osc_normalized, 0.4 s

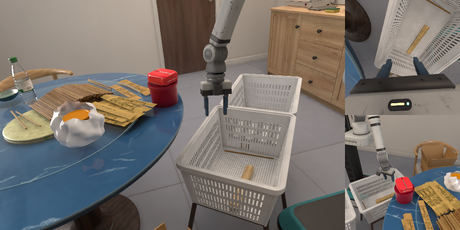R 470 -329 742, 9 18 -98, -98 18 -6, 60. Camera 770 447 1201, -14 -87 -48, -97 22 -11

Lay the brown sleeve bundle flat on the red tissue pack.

[-0.153, 0.156, -0.565, 0.090, -0.007, -0.270, -0.09]
